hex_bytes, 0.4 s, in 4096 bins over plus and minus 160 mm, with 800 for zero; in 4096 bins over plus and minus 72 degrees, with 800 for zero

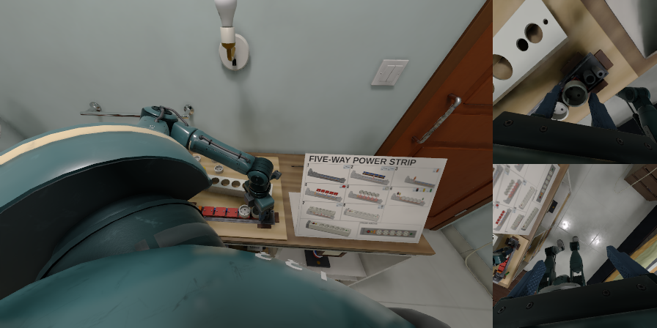R 381 164 4, 0 100 0, 68 0 -73, 110. L 39 540 308, 0 100 0, 48 0 -88, 51. Base. Head 47 45. Camera 601, 0 70 71, 100 0 0

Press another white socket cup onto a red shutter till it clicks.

800800800800800800000809809764800800800885800800800800800
